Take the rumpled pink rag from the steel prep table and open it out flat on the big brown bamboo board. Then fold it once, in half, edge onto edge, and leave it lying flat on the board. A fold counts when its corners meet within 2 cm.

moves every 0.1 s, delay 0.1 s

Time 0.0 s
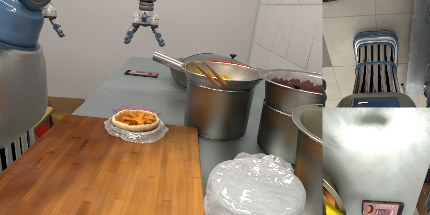C520 R482540550500600500400500507115t500428616i515570617m485570617e450438498 L374541567500600500600500493114t500572616i515429617m485429617e341436518

hold
R498501497500504500500t500505500i500494500m500494500
R496503492500509500500t500511500i500488500m500488500
R493505487501516499500t500511500i500489500m500489500
R490507482501522499500t500510499i500490499m500490499
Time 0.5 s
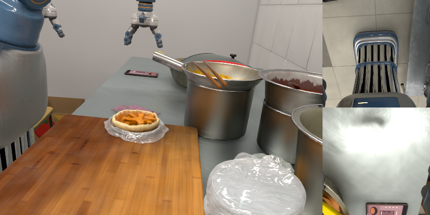C520 R481541548500600500401500517105t500435617i515562618m485562618e450437498 L374541567500600500600500493114t500572616i515429617m485429617e341436518

R489507479500524499500t500510499i500490499m500490499
R489508479501525499500t500511500i500489500m500489500
R489509480501525500500t500511500i500488500m500488500
R489508480500525500500t500512500i500488500m500488500
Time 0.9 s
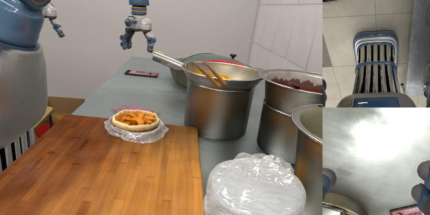C520 R476545539502600501415501552082t500447616i515551617m485551617e447434495 L374541567500600500600500493114t500572616i515429617m485429617e341436518

R488508479500526499500t500511500i500488500m500488500
R488508479501526499500t500511500i500488500m500488500
R489508479501525499500t500502500i500499500m500499500
R489508480500525499500t500504499i500496499m500496499 L500499499
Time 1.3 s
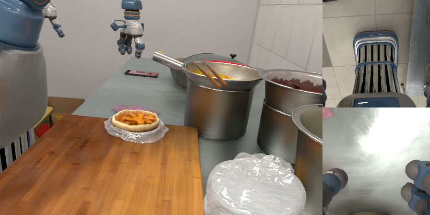C520 R471549530504600501441501581057t500459616i515539618m485539618e444431493 L374541567500600500600500493114t500572616i515429617m485429617e341436518

R489508480500525499500t500503500i500497500m500497500
R489508479501525499500t500505500i500495500m500495500
R489508479501525500500t500503500i500498500m500498500
R489508480501525500500t500505499i500496499m500496499
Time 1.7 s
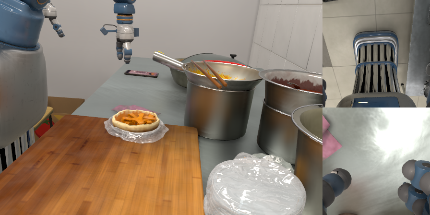C520 R466553521505600501477501597051t500462616i515536617m485536617e441429494 L374541567500600500600500493114t500572616i515429617m485429617e341436518

R489509480500525499500t500502500i500498500m500498500
R490509480500525499500t500504499i500497499m500497499
R492509480501526499500t500500501i500501500m500501500
R494509480501526499500i500500501m500500501
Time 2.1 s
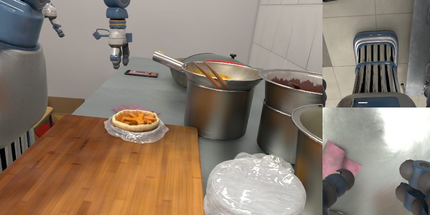C520 R461557512506600499516500599045t500465615i515533617m485533617e439429496 L374541567500600500600500493114t500572616i515429617m485429617e341436518

R495510480500525500500i500500501m500500501
R497510481500525500500
R501514478499518501500
R506519471498507503500
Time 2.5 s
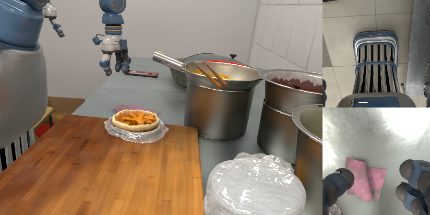C520 R460562503506600497552499585046t500465617i515534618m485534618e440431497 L374541567500600500600500493114t500572616i515429617m485429617e341436518

R512522468499501502500
R517523469501500499500
R518523471502500498500
R519522473501500498500
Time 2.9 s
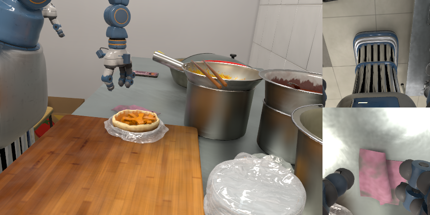C520 R466572489505600496555500584046t500464617i515533618m485533618e455439494 L374541566500600500600500493114t500572616i515429617m485429617e341436518

R518519477
R513514483 L500500500
R507507490
R503502496
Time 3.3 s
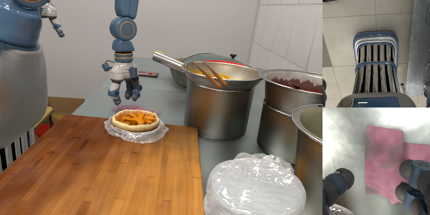C520 R472579481506600497555499584046t500464617i515533618m485533618e467448488 L374541567500600500600500493114t500572616i515429617m485429617e341436518

R500500499
hold
hold
R503502502
R508505505501501500500
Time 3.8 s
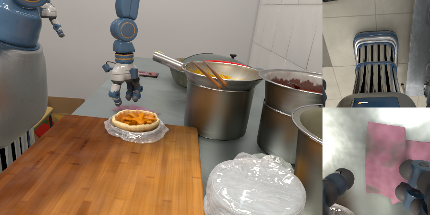C520 R473580480506600497555499584046t500464617i515533618m485533618e467448487 L374541567500600500600500493114t500572616i515429617m485429617e341436518

R511508507500502500500
R513509508500503500500
R511509507
R507509504500501499500
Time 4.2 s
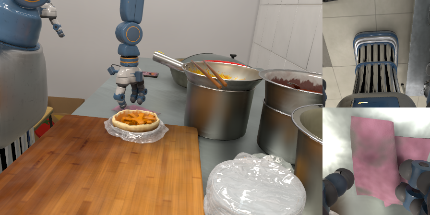C520 R477583483506600497557499582046t500464617i515533618m485533618e469451488 L374541567500600500600500493114t500572616i515429617m485429617e341436518

R504508502
R502508501
R501509501
R501509501
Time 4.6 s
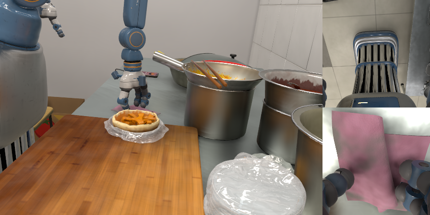C520 R479587484507600497558498582046t500464617i515533618m485533618e471455490 L374541567500600500600500493114t500572616i515429617m485429617e341436518

R501505500
Rt500501500
R501505500501500500500
Ri500501500
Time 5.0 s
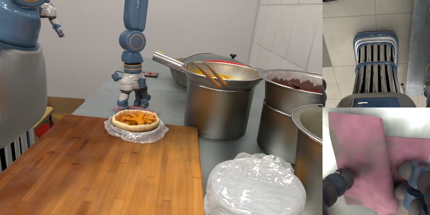C520 R479588485506600497558499581046t500465616i515533618m485533618e472457491 L374541567500600500600500493114t500572616i515429617m485429617e341436518

Rt500501500
R500504501t500494500i500507500m500506500
R499503501t500487499i500514499m500512499
R497503501501500500500t500479499i500522499m500517500
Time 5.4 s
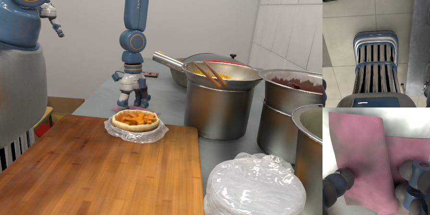C520 R479588485506600497558499581047t500464616i515534617m485534618e472457490 L374541566500600500600500493114t500572616i515429617m485429617e341436518

R495503500501500501500t500473498i500528497m500519500
R494503500501500502500t500469496i500532495m500520500
R493502501501500502500t500469492i500534492m500520499
R492502502501500502500t500483497i500524494m500521498
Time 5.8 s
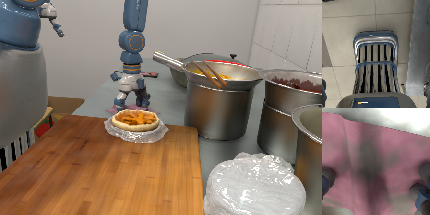C520 R478589485505600498558499581094t500439615i515559616m484552618e473457489 L374541566500600500600500493114t500572616i515429617m485429617e341436518

R492502502501500502500t500497502i500505501m500517497
R492500501501500502500t500505505i500494505m501512497
R493500501500500502500i500491506
R495500500500500502500i500493504m500498501
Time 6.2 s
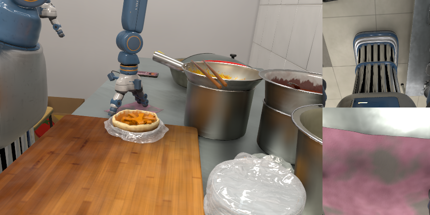C520 R474589486502600500558499581115t500424613i515577613m485574616e473458489 L374541567500600500600500493114t500572616i515429617m485429617e341436518

R497500500m500495502
R498496500
R499491500i500497501m500497501
R501485500500502500500
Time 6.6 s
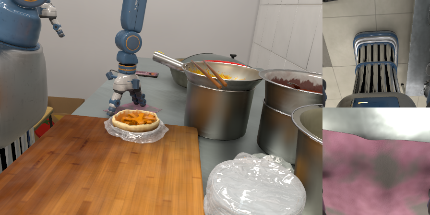C520 R473589486500600500558500581115t500428615i515572617m485572617e473457488 L374541567500600500600500493114t500572616i515429617m485429617e341436518

R503481500500505500500
R504482499500506500500
R504486499500506500500i500501500
R503491500500505500500
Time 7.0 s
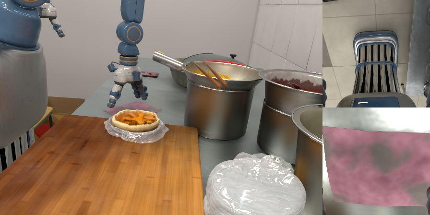C520 R474581486500600500563500578115t500428616i515570617m485571617e469450485 L374541567500600500600500493114t500572616i515429617m485429617e341436518

hold
R500499500
hold
Ri500499500m500499500
R502503500t500505500i500495500m500494500
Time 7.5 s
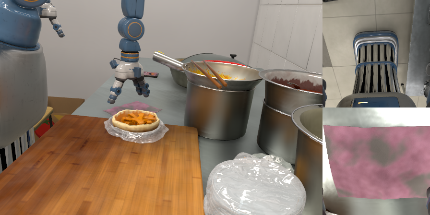C520 R474579486500600500566500575115t500428616i515571617m485571617e468447484 L374541567500600500600500493114t500572616i515429617m485429617e341436518

R506509502500499500500i500495500
R508513503500498500500i500495500
R507515502500497500500t500502501i500499501m500499501
R505513501t500506502i500495502m500495502
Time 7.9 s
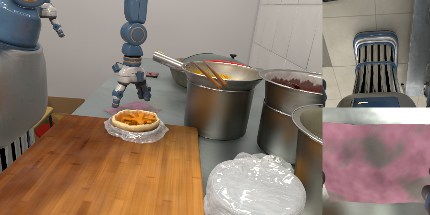C520 R477583487500600500565500576109t500433616i515565618m485565617e470451485 L374541567500600500600500493114t500572616i515429617m485429617e341436518

R503510501t500501500i500499500m500499500
R501508501
R500508500
R500506499
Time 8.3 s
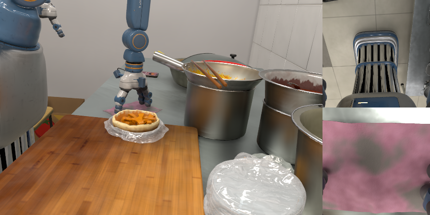C520 R478588488500600500564500577106t500435617i515563618m485563618e473456486 L374541567500600500600500493114t500572616i515429617m485429617e341436518

hold
Rm500501500
R500501500
Rm500499500
Rt500505500i500496500m500495500
hold
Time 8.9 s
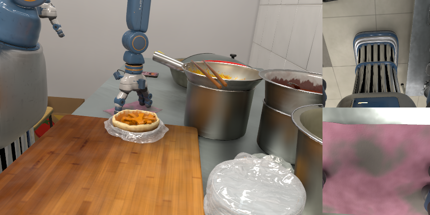C520 R478589488500600500564500577108t500434616i515565618m485564617e474457487 L374541567500600500600500493114t500572616i515429617m485429617e341436518

Ri500495500m500495500
Rt500505500i500495500m500495500
R500501499500500501500t500505500i500495500m500495500
Rt500505500i500495500m500494500
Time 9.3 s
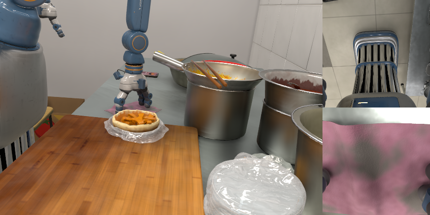C520 R478589488501600500564499577098t500439616i515561617m485559617e474457487 L374541567500600500600500493114t500572616i515429617m485429617e341436518

Rt500505500i500494500m500494500
Rt500505500i500494500m500494500
Rt500505500i500494500m500494500
Rt500505500i500494500m500493500
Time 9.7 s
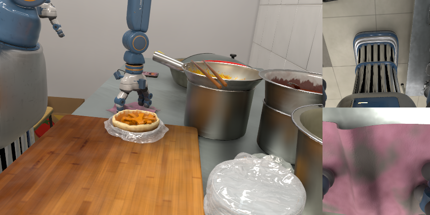C520 R478589487500600500564499577089t500444616i515556617m485555617e474457486 L374541567500600500600500493114t500572616i515429617m485429617e341436518

Rt500506500i500494500
Ri500493501m500493501
Rt500506501i500493501m500494501
Rt500506501i500494501m500494501
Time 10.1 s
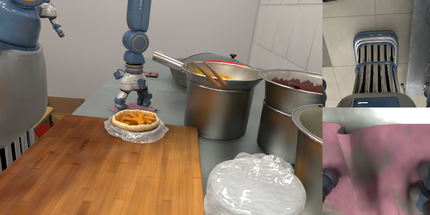C520 R478589487500600500564500577079t500448616i515551617m485549617e474457486 L374541567500600500600500493114t500572616i515429617m485429617e341436518

Ri500494500m500495500
Rt500505500i500495500m500495500
Ri500495500m500495500
Rt500504499i500495500m500495500
